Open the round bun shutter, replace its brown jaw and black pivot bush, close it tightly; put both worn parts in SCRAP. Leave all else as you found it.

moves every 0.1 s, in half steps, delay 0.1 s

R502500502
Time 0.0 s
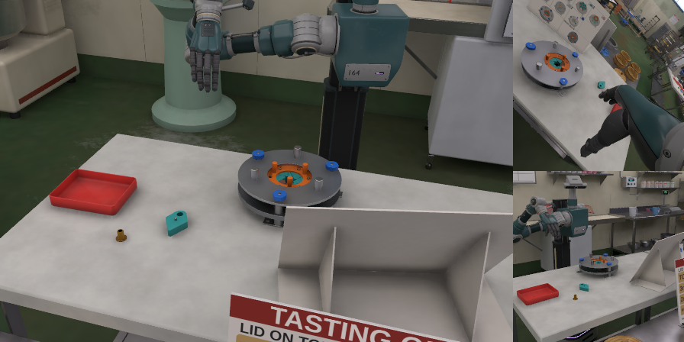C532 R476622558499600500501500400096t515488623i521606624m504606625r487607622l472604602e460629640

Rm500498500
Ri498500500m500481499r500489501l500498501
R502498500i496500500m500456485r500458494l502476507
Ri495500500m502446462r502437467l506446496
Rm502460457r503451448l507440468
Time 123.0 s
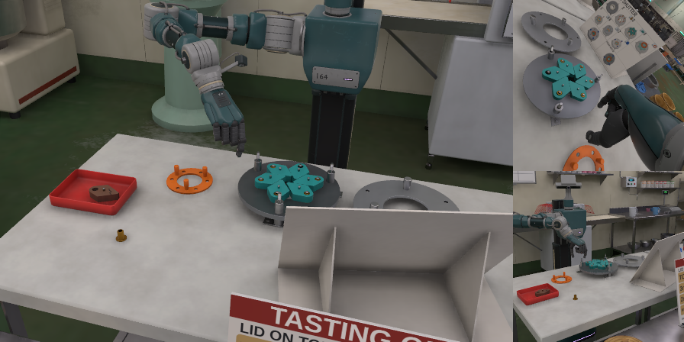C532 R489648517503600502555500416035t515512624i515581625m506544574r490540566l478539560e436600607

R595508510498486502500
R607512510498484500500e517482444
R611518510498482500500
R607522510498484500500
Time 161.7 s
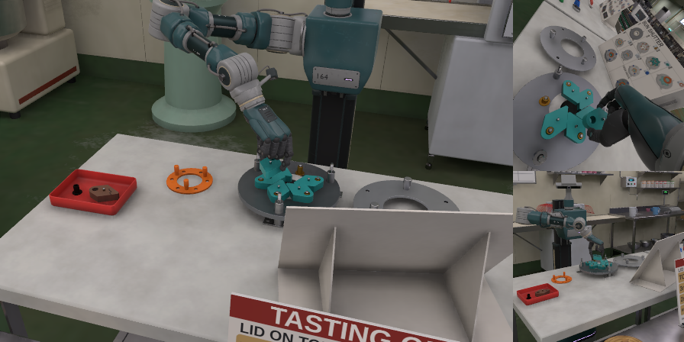C532 R515650504499600499575500433027t515518624i515575625m506545562r490543555l478542551e446591582

R570510567502496500500e509484494
R556522553502496500500
R539530536500496500500
R522536521
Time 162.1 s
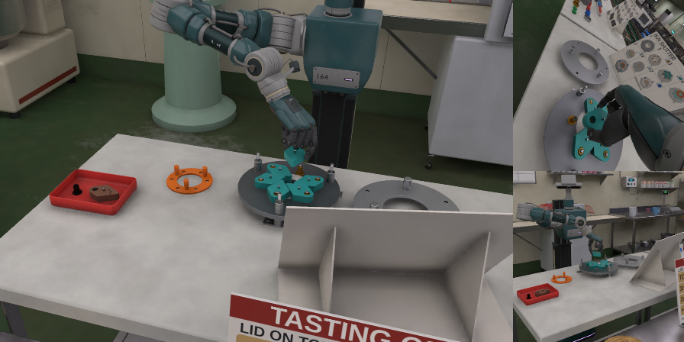C532 R529652517499600499576500435027t515518624i515575625m506545562r490543555l478542551e448586582

R512534510
R507524505
hold
hold
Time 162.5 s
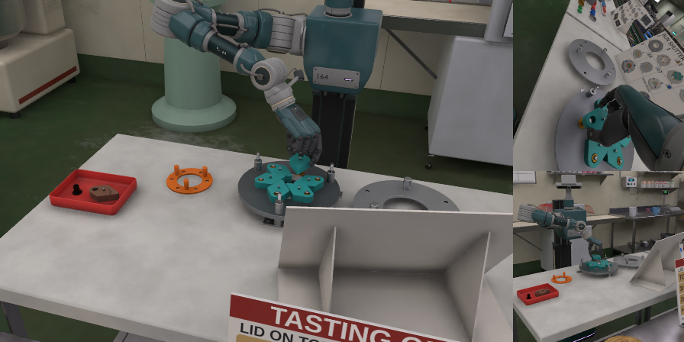C532 R532659520499600499577500436027t515518624i515575625m506545562r490543555l478542551e448589579

hold
R500504500504504501500
R500510498508508501500
R502512498510506500500
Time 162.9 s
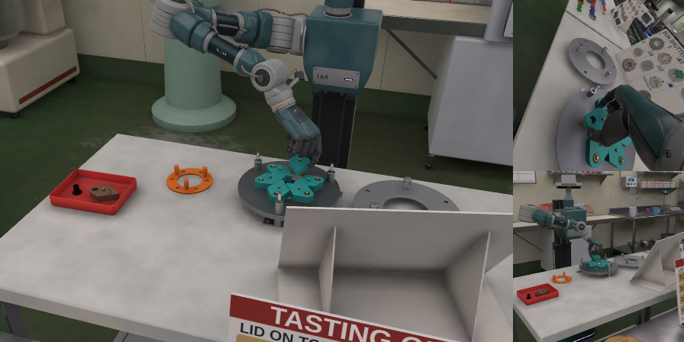C532 R531659520499600501576501435027t515518624i515575625m506545562r490543555l478542551e448589579

R504508497508502501500
R504506497
R502504500500500500500
R500502500498500500500
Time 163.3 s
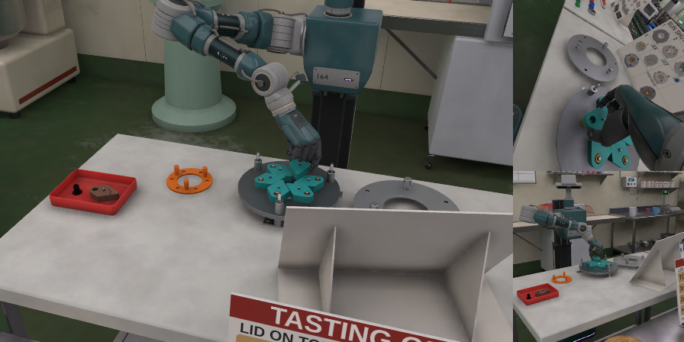C532 R531661519499600505575505434027t515518624i515575625m506545562r490543555l478542551e449589577

R500502500496500501500
R502502500
R504502499
R504504501498500500500
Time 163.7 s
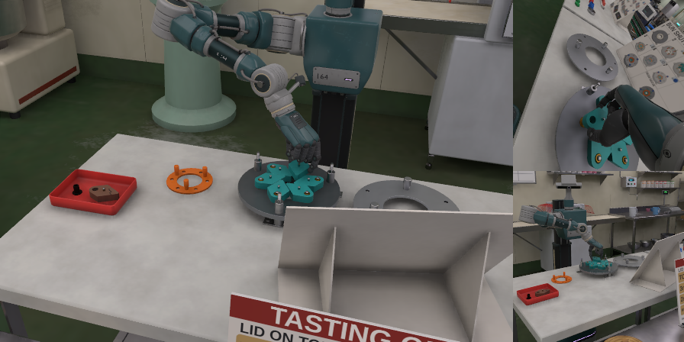C532 R531662519499600504575503433027t515518624i515575625m506545562r490543555l478542551e449590577

R505504503496500501500
R503502504
hold
R502500502
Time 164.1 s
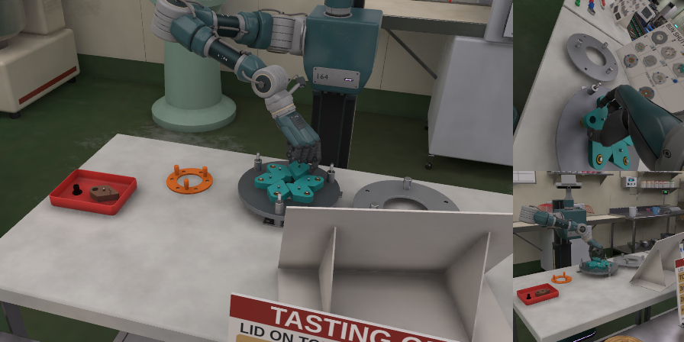C532 R531663519498600502575503433027t515518624i515575625m506545562r490543555l478542551e449590577

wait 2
R502504502498500502500
R503510504496502503500e500496500
R503512504494502501500
R503512504494500501500
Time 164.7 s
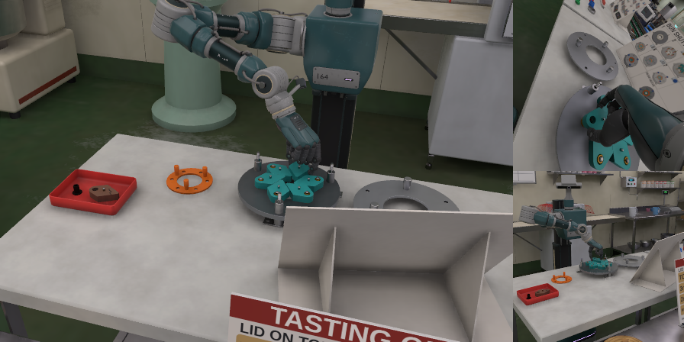C532 R531664519498600501574502433027t515518624i515575625m506545562r490543555l478542551e449590577

R503510504
R502508502
hold
hold
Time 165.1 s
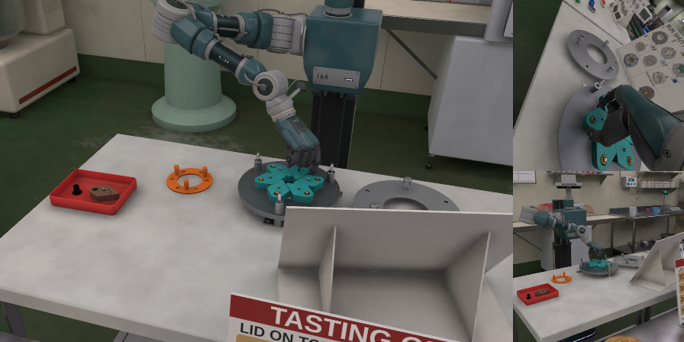C532 R531666519497600498574501433027t515518624i515575625m506545562r490543555l478542551e449591577

Rt501515497i502485497
R502500502t500505499i500495499
R505498503t500499500i500501500
R507494505t500499500i500501500
R507486505t500498500i500501500
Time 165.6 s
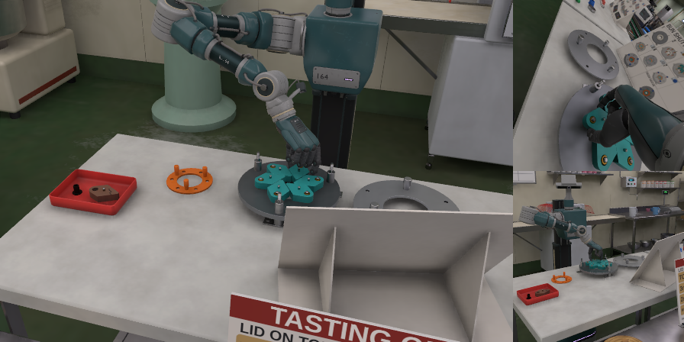C532 R531666519497600498574501433029t515516624i515577625m506545562r490543555l478542551e449591577

R505478503t500498500i500502500
R502470502t500497500i500504500
R502464502t500497500i500503500m500500502r500499501l500499501
R502452500m500499506r500499502l500500503
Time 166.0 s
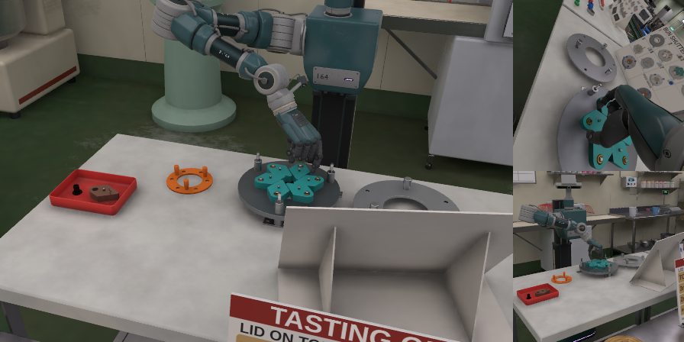C532 R532661520497600498574501433034t515514624i515580625m506545562r490543555l478542551e449589578

R502444500m500498507r500498506l500499504e501472516
R502458502m500499507r500499504l501498506
Rm500500506r500499506
Rr500499505l501500502
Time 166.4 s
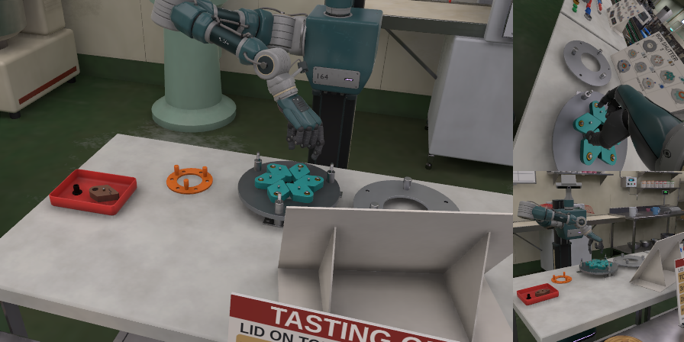C532 R532652520497600498574501433034t515512624i515581625m506543571r490541561l478540556e449584580

Rr500499503l500500502
Rr500500502
hold
Ri501501500m500500501
Rt500494501i502508501m500501512
Rt500486501i505514501m499513534
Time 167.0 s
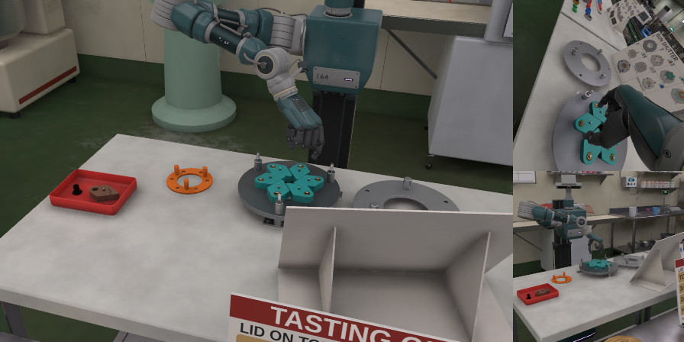C532 R532652520497600498574501433035t515512624i515581625m506543574r490540566l478540559e449584580

Rt501480499i506520499m499542546
Rt501482498i506513499m501555535
Ri504510498m501544516l501499501
Rm501525502
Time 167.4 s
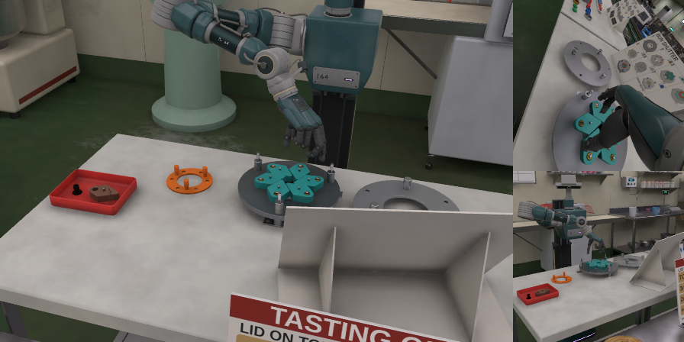C532 R532652520497600498574501433084t515492624i521601625m505581623r490540566l478540559e449584580

hold
hold
R486486498500508502500t500505501i500491501m500493500
R465474496500516502500t500511501i500485501m500488500
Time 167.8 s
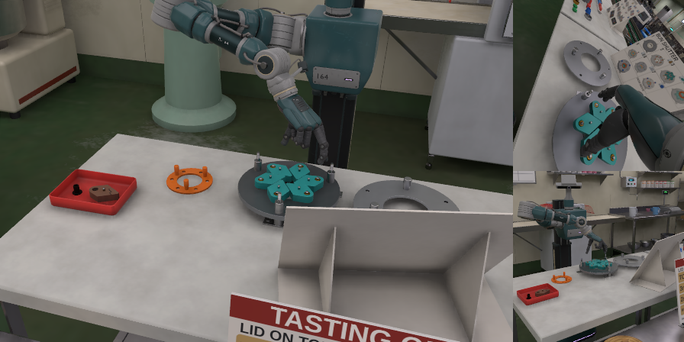C532 R532652520497600498574501433096t515488623i523606624m506605625r490540566l479539560e449584580

R442472496502522502500t500514501i500486501m500488500
R430480496505526503500t499513500i500488500m500488500
R414486492505530503500t499512500i500488500m500488500e477506555
R401488490505534503500t500513500i500489500m500488500e476506561
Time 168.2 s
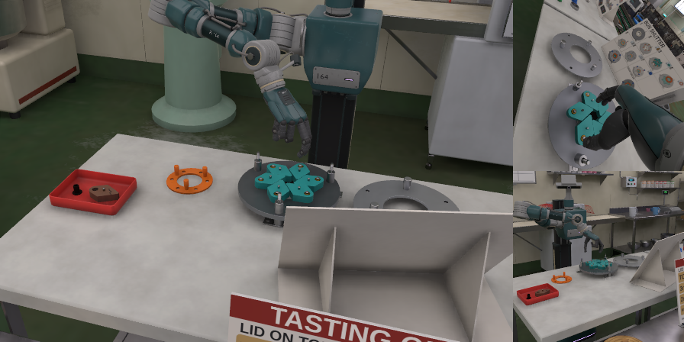C532 R521648519496600501564503423072t515502624i523588626m506591625r490540566l479539560e445584588

R393494492505536503500t500513500i500488500m500488500
R391498492507536503500t500511500i500488500m500488500
R391504490507536503500t500510500i500495500m500488500
R393510490507536503500t500509500i500495500m500495500
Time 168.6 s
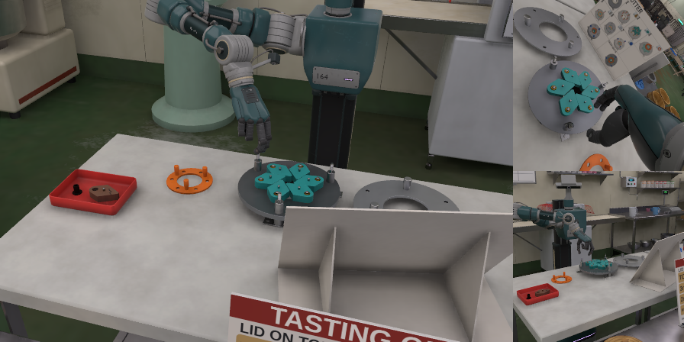C532 R499646517496600506543507410041t515518624i523573626m506575625r490540566l479539560e440587600

R393518490507536503500t500503500m500496500e488520535
R395526491506536501500t500503500e492516526
R401536492504536501500t501506499i500496499m500495499l500500499
R414546492504534501500t500502500i500499500m500499500e492532512
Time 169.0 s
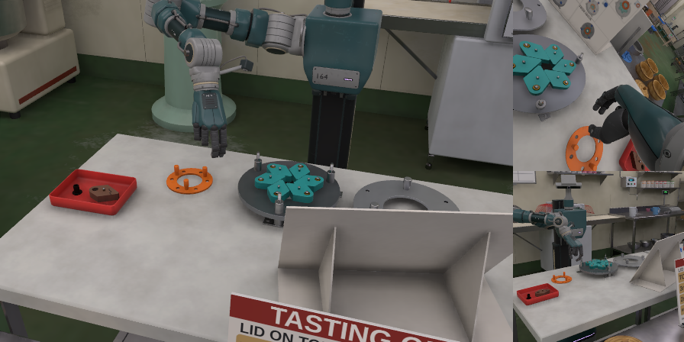C532 R476650515498599512518512402028t515525624i523568626m506568625r490540566l479539560e438591607

R434552495504530501500m500501500e493530505
R457554497504524501500e495526497
R478550500502516502500t500499500e497516496
R490544502500510502500e499512494
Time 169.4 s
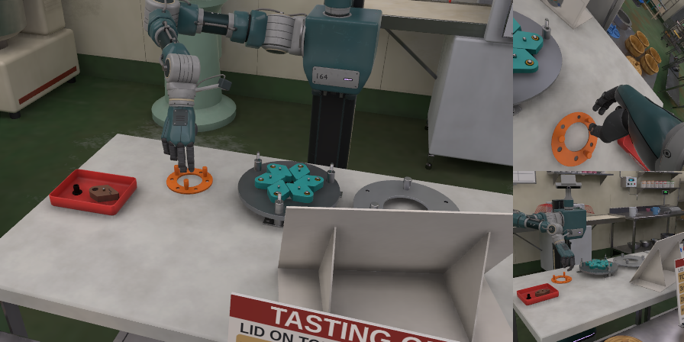C532 R461661514501599515496515401025t515527624i523567626m506567625r490540566l478539559e437596608

R498524500
hold
R502500502500500500500
hold
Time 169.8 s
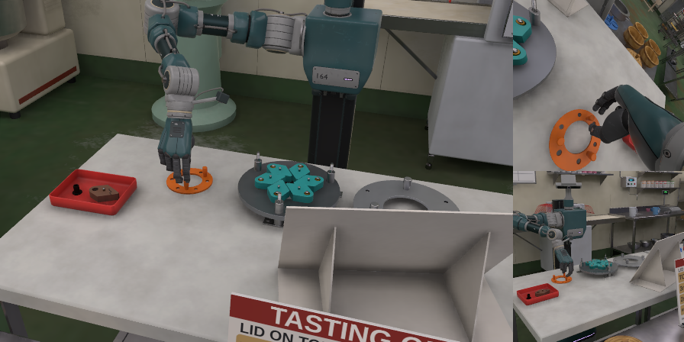C532 R459667514501599516492516402026t515527624i523567626m506568625r490540566l478539559e436598608

R502500502
R502506500
R502514500500498498500
R502522502
R502524502
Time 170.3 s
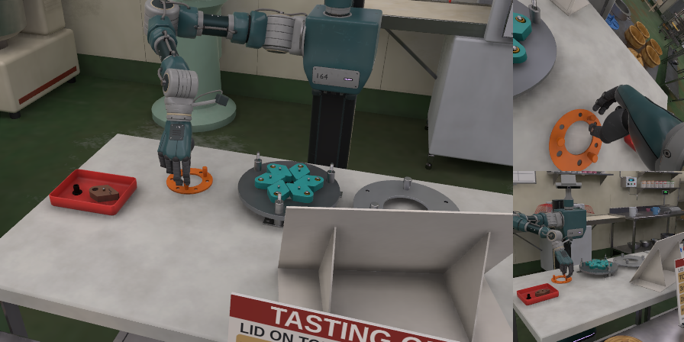C532 R459669514502599516493516402026t515527624i523567626m506568625r490540566l478539559e436598607

R502522502
R504514501
R504508501
hold
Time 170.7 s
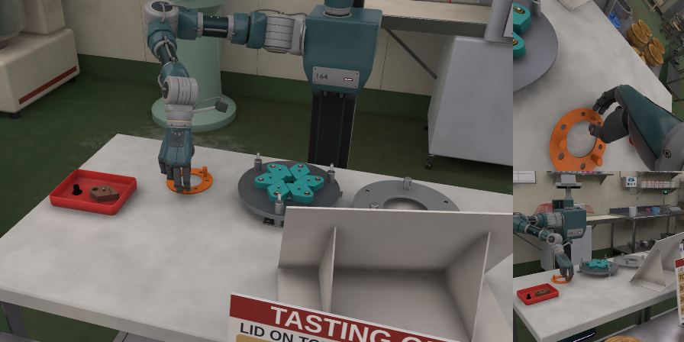C532 R459673514502599516493516402026t515527624i523567626m506568625r490540566l478539559e436600607

hold
R502498502
Rt500503500i500497500m500497500
Rt500505500i500495500m500495500
Ri500494500m500495500
Rt500504500i500494500m500495500
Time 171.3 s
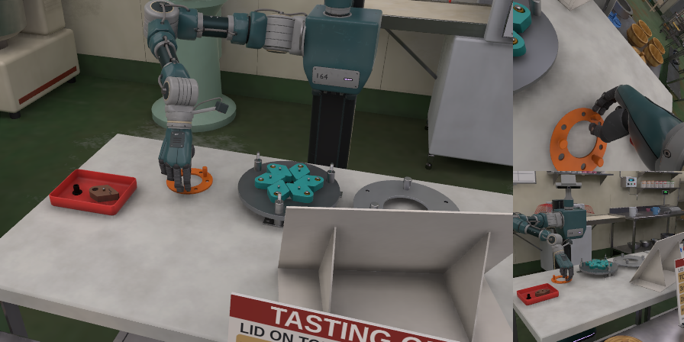C532 R459673514502599516493516402020t515529624i523564626m506565625r490540566l478539559e436600606

Rt500504500i500494500m500495500
Rt500504500i500494500m500495500
Rt500504500i500494500m500495500
Rt500502500i500498499m500495500
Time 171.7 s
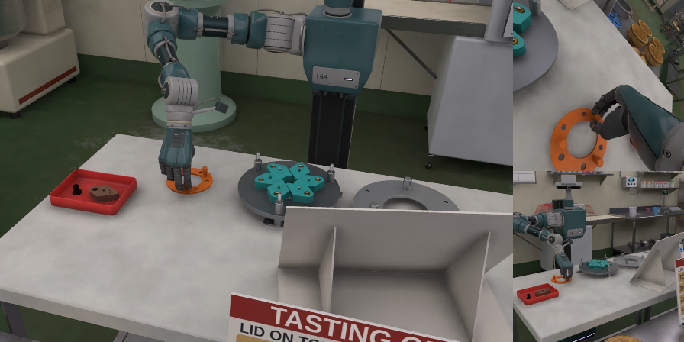C532 R459673514502599516493516402009t515534624i524557626m506559625r490540566l478539559e436600606

Rt500501500i500498499m500499500
Rt500506498i499496498m500499498
Rt501510497i499494499m500497498r500500497l501501498
hold
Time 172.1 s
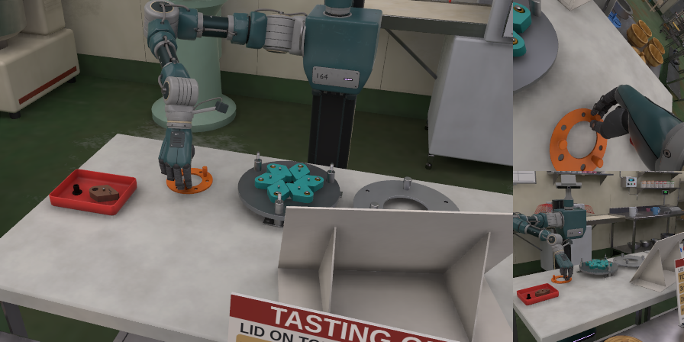C532 R459673514502599516493516402006t515535624i524555625m506557625r490540566l479539559e436600606

R502498502r500500497l501500497
R502492502i499495498m500496498r500500497l500500498
R502486502l500500498
R502480502t501509497r500500497l500500498
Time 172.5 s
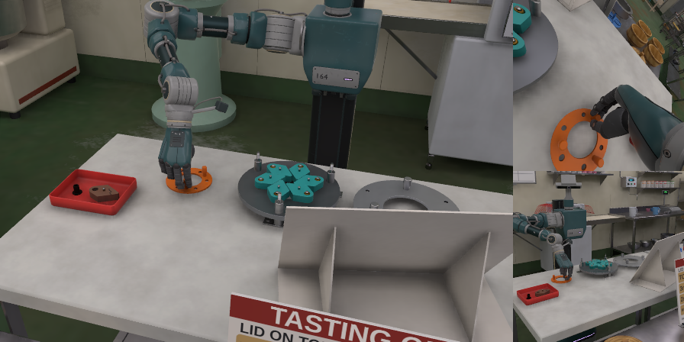C532 R459673514502599516493516402005t515535624i524554626m506556625r490540562l479539556e436600607

R502478502t501510497l501501498
R502484502r500501497l501501498
Rt501511497l500501498
Rt502512496i498494498m500495498r500501498
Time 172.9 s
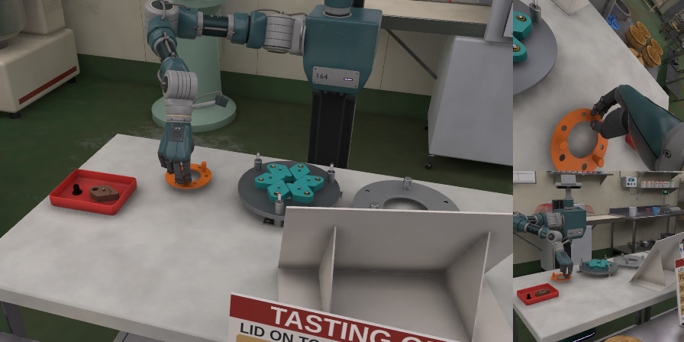C532 R459669514502599516493516401005t515535624i524554626m506556625r490541559l479540553e436599607

Rr500501498l500501498
R504494501
R510476498r500501499l500501499
R518454497
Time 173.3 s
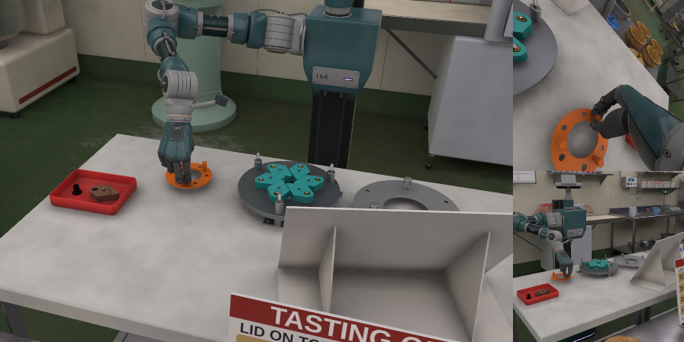C532 R459669514502599516493516402005t515536624i524555626m507556625r490542556l478542551e436599607

R533442492
R549440488502502500500
R570440480
R587442475
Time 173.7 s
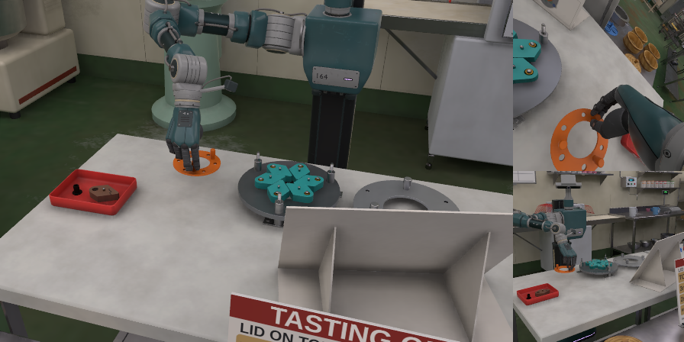C532 R467657512502599516492516402005t515536624i524555626m507556625r490542556l478542551e437596605

R599448473e525458441
R603454474502502500500e531458434
R605462474e537458431
R607470472502502498500e543460430
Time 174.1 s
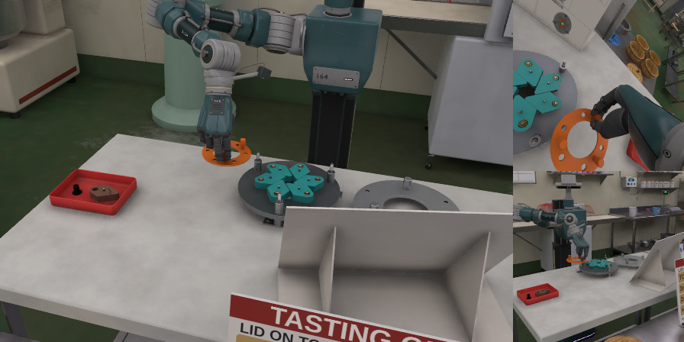C532 R487647506502599517491517402004t515536624i524555626m507556625r490542556l478542551e442588593

R609480471
R611488471
R603502472500502500500
R593516476
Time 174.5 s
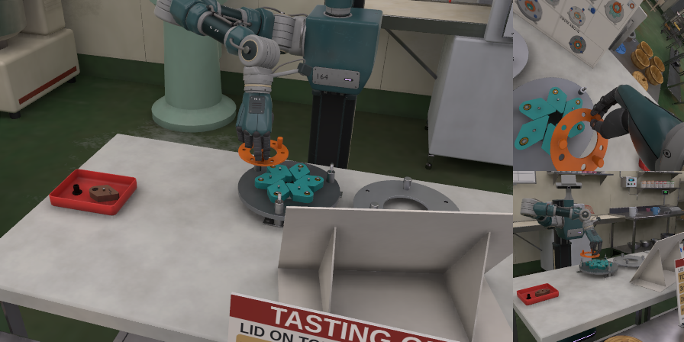C532 R509644500503598517491518402004t515536624i524555626m507556625r490542556l478542551e452580578

R570528484e542498448
R547534490500500498500
R524538496
R510534500
